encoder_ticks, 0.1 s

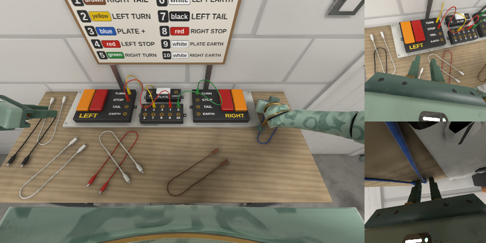R joints 63 45 -106 74 10 -51 -53, 589 -384 15, 77 -25 -58, 30 95 -2, 21. L joints 56 100 -74 127 87 -38 18, 390 396 215, 55 -25 -79, -42 -91 0, 26. Torso joints 431. Base. Head 0 57. Camera 106 1 605, 54 0 -84, 0 -100 0
2763,2557,839,2894,2167,1467,1450,21,2690,3183,1205,3488,3034,1616,2248,26,431,0,0,2048,2049,2700

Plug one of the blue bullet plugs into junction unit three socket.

2763,2554,836,2888,2173,1471,1445,21,2690,3182,1205,3488,3034,1614,2249,26,431,0,0,2048,2049,2700
